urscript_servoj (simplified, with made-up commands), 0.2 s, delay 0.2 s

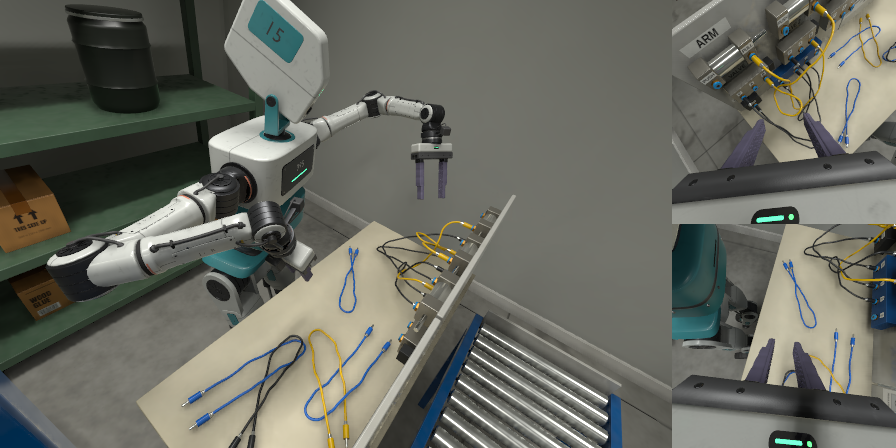R joints 82 96 -61 136 123 -80 -36, 289 -250 197, 9 48 -87, 98 -20 -1, 34. L joints 124 52 -106 94 116 -71 -10, 540 197 282, 32 -38 -87, -77 -63 0, 71. Torso joints 370. Base. Camera 502 -760 764, -22 78 -59, 92 36 14
right: servoj([1.4292, 1.6781, -1.0656, 2.3667, 2.1547, -1.4044, -0.6339])
right: rq_move(187)
left: servoj([2.1685, 0.9100, -1.8475, 1.6380, 2.0318, -1.2336, -0.1823])
left: rq_move(113)
set_torso([0.370])
set_base([0.000, 0.000, 0.0000])

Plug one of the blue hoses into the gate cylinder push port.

right: servoj([1.3695, 1.3413, -1.1163, 2.4086, 1.9801, -1.2755, -0.4597])
left: servoj([2.0750, 0.9951, -1.7808, 1.4928, 2.1720, -1.5130, -0.8577])
left: rq_move(0)
set_base([0.000, 0.000, -0.0003])
